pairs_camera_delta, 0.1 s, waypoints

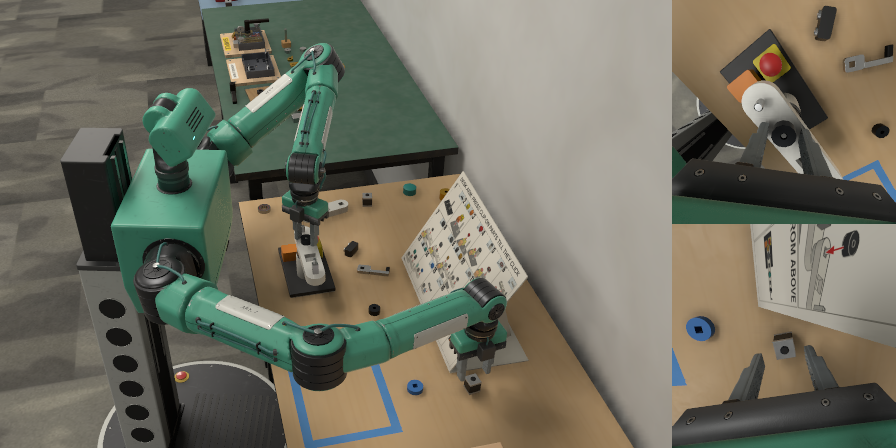R 302 321 1680, 2 80 60, 94 -21 26, 51. L -76 34 1952, 0 80 61, 83 33 -44, 38. Base. Camera 1325, -1 -80 -60

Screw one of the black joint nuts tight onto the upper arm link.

R: position x=+0 y=+0 z=+0 rotation rx=+0.0 ry=+0.2 rz=-0.1 grip=-1 | L: position x=+0 y=+0 z=+0 rotation rx=+0.0 ry=+0.3 rz=+0.3 grip=-38 | base forward=+0 left=+0 turn_left=+0.0
